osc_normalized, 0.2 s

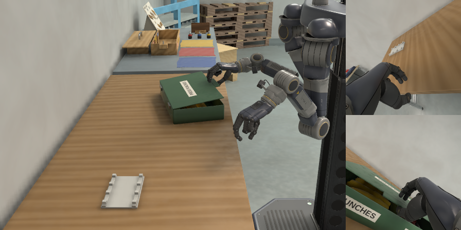R 445 -186 952, 66 15 -74, 72 16 67, 22, tips 15 28 125, 23 65 125, 6 65 125, -10 40 66, -21 39 60. L 355 370 927, 16 7 -99, -90 -41 -17, 32, tips 15 -24 124, 24 -70 125, 7 -70 125, -10 -41 66, -22 -39 60. Base. Camera 521 1647 1542, 6 -92 -38, -100 -5 -4

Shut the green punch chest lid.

[0.000, 0.000, 0.000, 0.000, 0.000, 0.000, 0.62, 0.000, 0.000, 0.000, 0.000, 0.000, 0.000, 0.000, 0.000, 0.000, 0.000, 0.000, 0.000, 0.000, 0.000, 0.000, 0.000, 0.000, 0.000, 0.000, 0.000, 0.000, 0.34, 0.000, 0.000, 0.000, 0.000, 0.000, 0.000, 0.000, 0.000, 0.000, 0.000, 0.000, 0.000, 0.000, 0.000, 0.000, 0.000, 0.000, 0.000]
